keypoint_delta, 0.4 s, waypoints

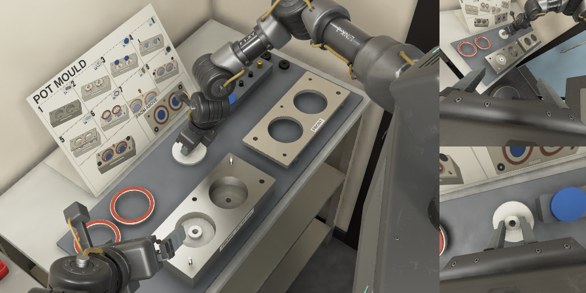R -92 1142 928, -27 94 21, 59 0 81, 31. L -128 767 438, 23 66 72, 95 -32 0, 110. Base. Camera 2001, -1 78 63, 100 1 0

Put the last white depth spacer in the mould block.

R501455499518500524481501475 L500500500 B500500500
